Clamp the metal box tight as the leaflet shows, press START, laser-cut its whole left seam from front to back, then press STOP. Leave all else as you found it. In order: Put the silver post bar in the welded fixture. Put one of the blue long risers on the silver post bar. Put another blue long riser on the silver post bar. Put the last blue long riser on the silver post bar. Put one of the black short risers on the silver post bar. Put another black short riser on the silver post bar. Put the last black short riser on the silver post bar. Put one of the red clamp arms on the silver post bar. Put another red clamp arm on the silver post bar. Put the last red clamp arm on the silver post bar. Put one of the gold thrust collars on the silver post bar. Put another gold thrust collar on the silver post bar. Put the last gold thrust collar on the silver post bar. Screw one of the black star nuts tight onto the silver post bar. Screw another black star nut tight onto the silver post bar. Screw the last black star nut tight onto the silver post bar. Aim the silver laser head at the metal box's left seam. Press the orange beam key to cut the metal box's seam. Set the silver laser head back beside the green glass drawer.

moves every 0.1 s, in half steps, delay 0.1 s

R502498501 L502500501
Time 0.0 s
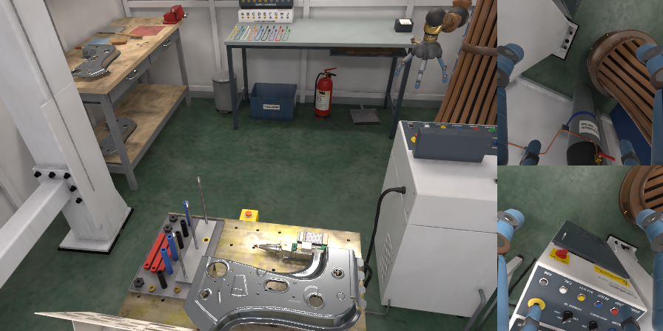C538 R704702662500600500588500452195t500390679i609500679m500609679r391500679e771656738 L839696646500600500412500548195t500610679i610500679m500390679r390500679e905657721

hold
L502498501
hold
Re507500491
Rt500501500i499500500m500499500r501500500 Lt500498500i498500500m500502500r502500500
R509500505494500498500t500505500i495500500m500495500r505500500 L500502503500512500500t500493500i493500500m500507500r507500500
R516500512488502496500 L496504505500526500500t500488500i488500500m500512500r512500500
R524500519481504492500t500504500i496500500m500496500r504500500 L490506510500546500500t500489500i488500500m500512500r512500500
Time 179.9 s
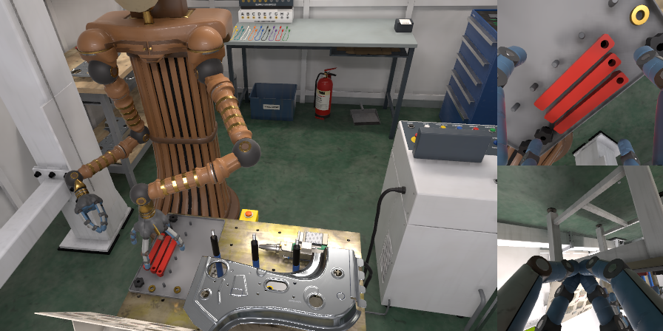C538 R306813537550557435574433497006t500486678i511498679m501511678r489499679e336764664 L387791490500600500479500402195t500609679i609500679m500391679r391500678e485700519

hold
hold
hold
hold
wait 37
L500516503
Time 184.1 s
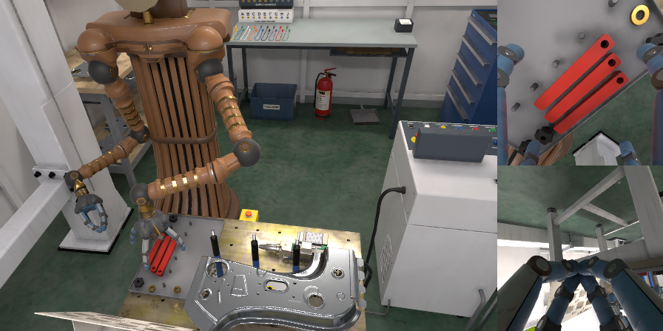C538 R306813537550557435574433497006t500486678i511498679m501511678r489499679e336764664 L387791490500600500479500402195t500610679i609500679m500390678r390500678e485700519

L502534504
L502540504e493516505
L500536503e492512504
L500528503
L500524503
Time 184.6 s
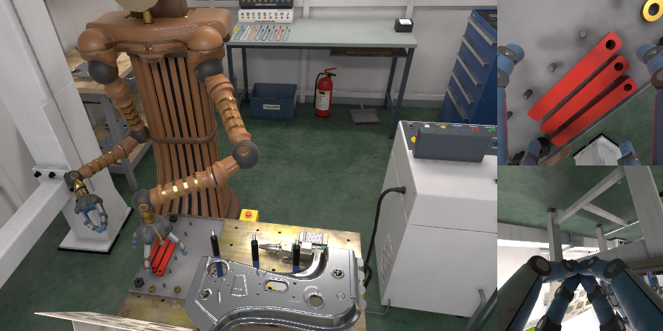C538 R306813537550557435574433497006t500486678i511498679m501511678r489499679e336764664 L387800490500600500479500402195t500610679i609500679m500390678r390500678e483704520

L502522501
L500520503
L500512503
L500502500
hold
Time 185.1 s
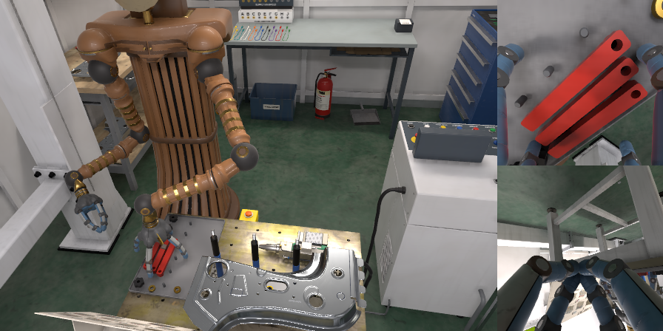C538 R306813537550557435574433497006t500486678i511498679m501511678r489499679e336764664 L387805490500600500479500402195t500610679i609500679m500390678r390500678e483706521

hold
Lt500497500i498500500m500503500r503500500
Lt500492500i493500500m500508500r509500500
Lt500487500i488500500m500513500r513500500
Lt500490500i492500500m500508500r507500500
Lt500496502i493500503m500508503r508500503
Lt500489504i482500504m500522505r519500504
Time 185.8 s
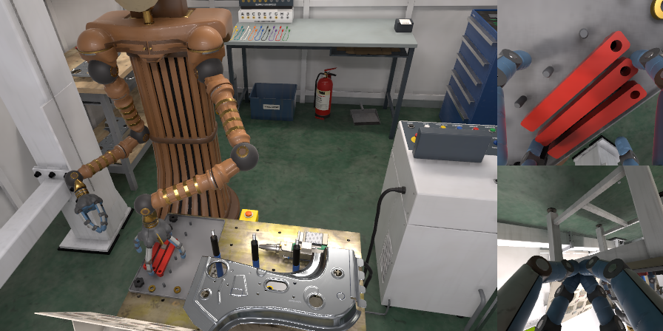C538 R306813537550557435574433497006t500486678i511498679m501511678r489499679e336764664 L387805490500600500479500402182t500600679i598500680m500398678r402500679e483706521

Lt500479504i467500504m500537505r534500504
Lt500477503i468500502m500538504r532500502
Lt500473501i474500498m500541501r526500498
Lt500476501i488502498m500537501r510500498
Lt500481501i499505499m500530502r502500499
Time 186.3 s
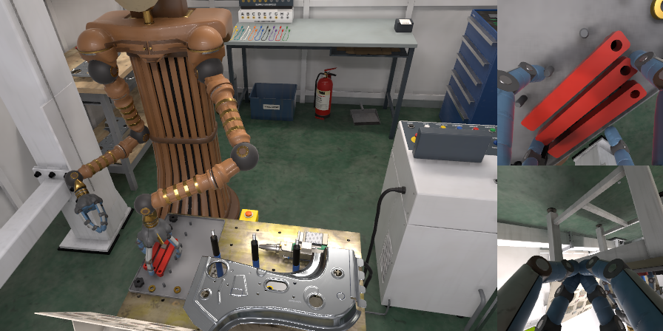C538 R306813537550557435574433497006t500486678i511498679m501511678r489499679e336764664 L387804491500600500479500402179t500599679i569496682m500401680r429500682e483706521

L501500498500500500500t500486502i516507499m499521502r492499499
Lt500490502i522508499m499516502r487499500
Lt500489501i509500500m500504500r493500500
Lt500477503i507495499m500514502r495501500
Li499494500
